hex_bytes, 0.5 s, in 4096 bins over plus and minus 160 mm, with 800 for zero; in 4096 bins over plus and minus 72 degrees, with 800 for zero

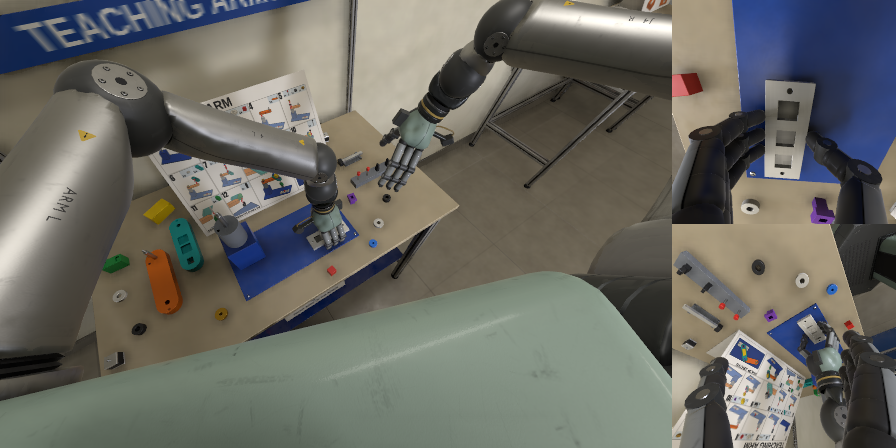R 132 442 444, -41 91 0, 1 0 -100, 126, tips 0 -75 145, 23 74 147, 0 74 147, -23 74 147. L -27 646 345, 3 100 0, -53 2 85, 46, tips 0 34 144, 23 -29 146, 0 -29 146, -23 -29 147. Base. Camera 1489, 0 86 50, 100 0 0

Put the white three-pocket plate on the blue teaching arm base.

80080080080080080000080080080080080080080080080080080080080080080080080080083980087180C800784802800791803800791803800800800
